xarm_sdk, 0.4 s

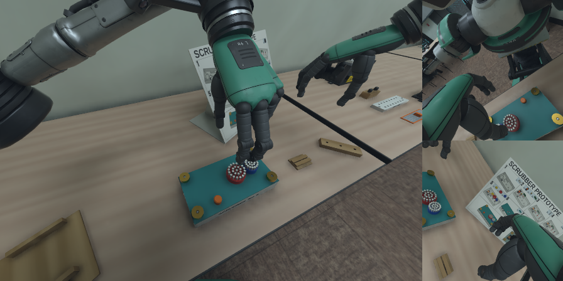R 558 -266 199, 0 0 -100, 55 83 0, 70, tips 15 4 125, 24 89 126, 6 89 125, -10 40 66, -22 39 59. L 414 -35 201, 0 0 -100, 91 41 0, 70, tips 15 -4 125, 23 -89 125, 6 -89 126, -10 -40 66, -21 -39 60. Base. Head 0 26. Camera 245 0 368, 69 0 -72, 0 -100 0
right.set_servo_cartesian([557.9, -265.5, 199.1, -179.8, 0.0, 146.4])
right.set_gripper_position(617)
right.move_thumb(14.8, 4.4, 124.6)
right.move_index(23.9, 89.0, 125.6)
right.move_middle(6.2, 89.1, 125.5)
right.move_ring(-9.8, 40.1, 66.0)
right.move_little(-21.6, 39.0, 59.4)
left.set_servo_cartesian([413.6, -34.7, 200.8, -179.9, 0.0, 114.0])
left.set_gripper_position(620)
left.move_thumb(15.1, -4.1, 124.5)
left.move_index(23.4, -89.1, 125.4)
left.move_middle(6.3, -89.1, 125.6)
left.move_ring(-9.6, -40.4, 65.9)
left.move_little(-21.4, -39.0, 59.6)
base.move(0.0, 0.0, 0.0)
head.move(0.0, 25.6)

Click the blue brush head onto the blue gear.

finish()
